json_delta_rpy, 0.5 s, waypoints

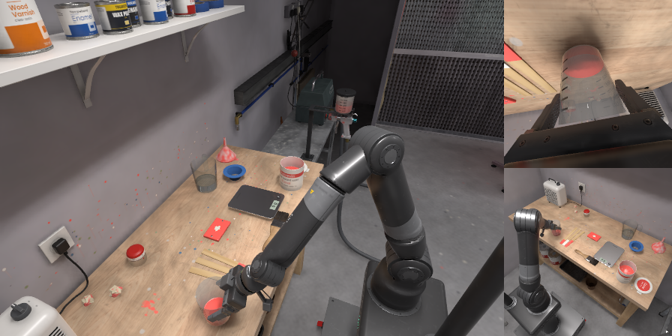R 551 329 77, 64 20 -74, -29 96 0, 98. Camera 244 702 876, 35 -74 -58, -91 -40 -3

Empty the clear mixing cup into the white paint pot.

{"arm": {"position": {"x": 0.4, "y": 0.2, "z": 0.0}, "rotation": {"roll": 0.0, "pitch": 0.0, "yaw": 0.5}, "grip": 0.83}}
